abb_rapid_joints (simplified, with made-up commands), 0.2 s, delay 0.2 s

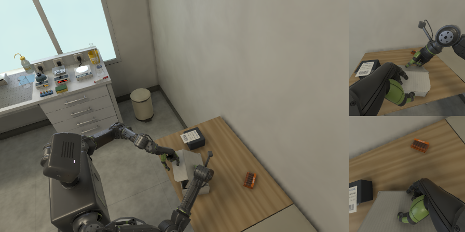R joints 61 14 -46 68 55 -78 89, 625 -16 982, -10 77 -63, 70 -40 -59, 39, tips 15 10 124, 15 84 125, 6 44 74, -10 40 66, -21 39 60. L joints 55 36 -53 124 41 -76 88, 475 27 1052, 6 -58 -81, -100 -9 -1, 25, tips 15 -20 125, 15 -75 125, 6 -44 74, -10 -40 66, -21 -39 59. Torso joints 462. Base. Camera 266 -598 2106, 25 66 -71, 91 -41 -5
T_ROB_R: MoveAbsJ [61.3,14.4,-45.8,68.2,54.7,-78.4,88.7], v10, fine, tool0;
T_ROB_R: g_MoveTo 39.3;
T_ROB_R: Set_thumb [14.9,9.7,124.2];
T_ROB_R: Set_index [14.8,84.3,125.4];
T_ROB_R: Set_middle [6.5,43.7,74.4];
T_ROB_R: Set_ring [-9.6,40.4,66.0];
T_ROB_R: Set_little [-21.1,38.7,60.0];
T_ROB_L: MoveAbsJ [55.0,36.3,-53.2,123.7,40.9,-76.4,87.7], v10, fine, tool0;
T_ROB_L: g_MoveTo 24.5;
T_ROB_L: Set_thumb [15.4,-19.6,124.5];
T_ROB_L: Set_index [15.5,-74.6,125.3];
T_ROB_L: Set_middle [5.8,-43.6,74.2];
T_ROB_L: Set_ring [-9.9,-40.0,65.7];
T_ROB_L: Set_little [-21.2,-39.1,59.3];
Set_torso [461.8];
Set_base [0.0,0.0,0.0];

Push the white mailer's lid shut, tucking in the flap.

T_ROB_R: MoveAbsJ [61.2,14.4,-45.9,68.3,54.6,-78.3,88.8], v10, fine, tool0;
T_ROB_R: g_MoveTo 41.2;
T_ROB_R: Set_thumb [13.1,7.7,124.1];
T_ROB_R: Set_index [14.8,84.1,125.4];
T_ROB_R: Set_middle [6.5,43.9,73.8];
T_ROB_R: Set_ring [-9.7,40.5,65.4];
T_ROB_R: Set_little [-20.8,38.6,60.0];
T_ROB_L: MoveAbsJ [46.0,37.5,-53.4,128.3,29.0,-72.9,96.0], v200, fine, tool0;
T_ROB_L: Set_thumb [15.5,-19.5,124.5];
T_ROB_L: Set_index [15.4,-74.7,125.2];
T_ROB_L: Set_middle [5.7,-43.3,73.9];
T_ROB_L: Set_ring [-10.1,-40.4,66.0];
T_ROB_L: Set_little [-21.4,-39.5,59.0];
